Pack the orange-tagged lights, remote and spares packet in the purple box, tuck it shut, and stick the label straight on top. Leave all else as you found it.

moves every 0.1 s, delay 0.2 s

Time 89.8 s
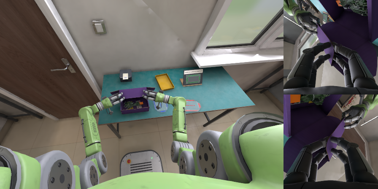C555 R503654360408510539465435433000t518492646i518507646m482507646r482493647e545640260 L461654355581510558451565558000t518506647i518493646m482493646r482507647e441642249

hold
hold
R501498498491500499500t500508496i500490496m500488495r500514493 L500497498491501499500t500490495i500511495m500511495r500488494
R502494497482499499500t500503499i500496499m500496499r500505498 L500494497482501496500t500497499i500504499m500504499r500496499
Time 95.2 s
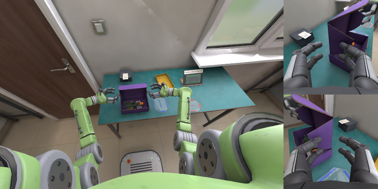C555 R515658371414540531531495595045t518469647i518530646m482530646r482470647e550630277 L447658363578540549551506414045t518531647i518470647m482470647r482530646e433634263

R489495505500477498500 L509495507500523501500t501500500
R485497504500484499500t501500500 L513497507500516501500
R484498503500491499500 L514498507500509501500
R487498502t500501500 L512498506
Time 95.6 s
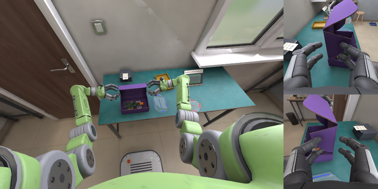C556 R510657373409541500497494600045t518469647i518530646m482530646r482470647e553620297 L451657366589541520519506402045t519531647i518470647m482470647r482530646e426624282

R492498500 L508499502t500499500
hold
R500499499t500501500 Lt499499500
hold
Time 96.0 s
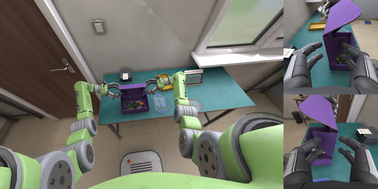C555 R507656374409542497494494600045t518469647i518530646m482530646r482470647e552619300 L455657368589542517516506402044t519530647i518470647m482470647r482530646e426623285

Rt500504500i500498500m500498500r500503500 Lt499496500i500503500m500503500r500497500
Rt500509500i500492500m500492500r500509500 Lt500491500i500509500m500508500r500492500
R500500498501499500500t500511500i500488500m500488500r500512500 L500499498500501500500t500494500i500506500m500506500r500495500
R500499497t500504499i500494499m500495499r500506499 L501499497t500495499i500507499m500507499r500493499
